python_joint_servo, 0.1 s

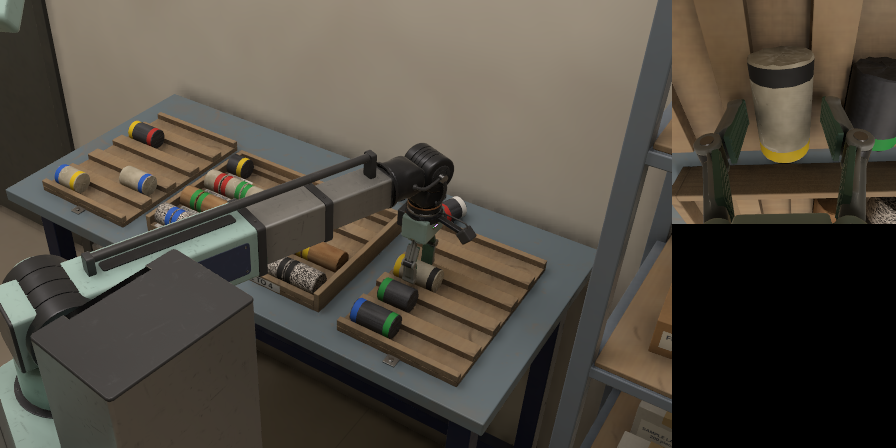R joints 105 90 110 110 0 -90 69, -120 -658 26, 0 0 -100, -12 99 0, 60. Torso joints 643. Base. Camera -827 426 1082, 52 -61 -60, -76 -65 1
arm.servo_j([1.824, 1.566, 0.110, 0.110, 0.001, -1.568, 1.201])
arm.gripper.move(0.060)
torso.move(0.643)
base.move(0.000, 0.000, 0.000)

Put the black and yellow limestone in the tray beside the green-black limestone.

arm.servo_j([1.824, 1.556, 0.110, 0.110, 0.001, -1.557, 1.201])
